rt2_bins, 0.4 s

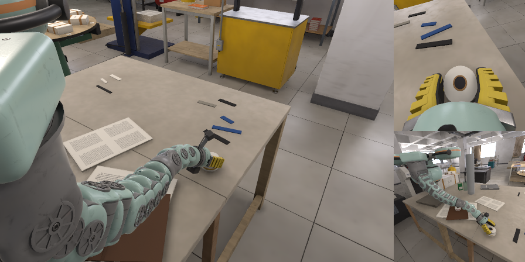R 594 470 39, 63 51 -58, 63 -78 -1, 56. Camera 391 -196 666, 18 78 -59, 98 -20 2

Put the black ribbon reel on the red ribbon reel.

0 118 123 158 128 129 128 121
